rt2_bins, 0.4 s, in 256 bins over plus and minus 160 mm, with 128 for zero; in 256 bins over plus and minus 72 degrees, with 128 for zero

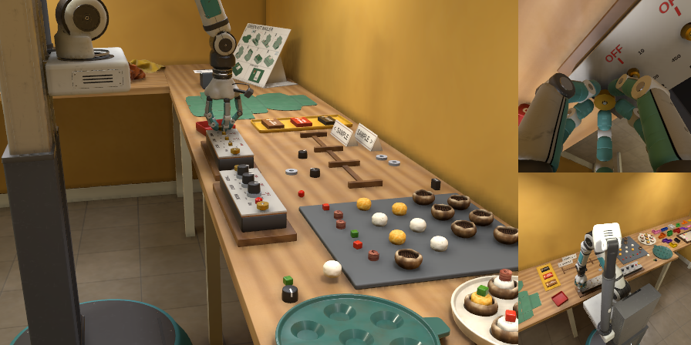R 442 98 78, -2 7 -100, -98 22 4, 27, tips 0 -21 147, 20 -7 147, 12 17 147, -13 17 147, -21 -7 147. Base. Camera 86 -1639 528, 25 91 -32, 96 -27 -1

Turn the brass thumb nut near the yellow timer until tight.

0 128 129 128 125 128 144 244 128 132 128 126 129 127 127 126 128 131 124 127 132 130 127 128 128 128
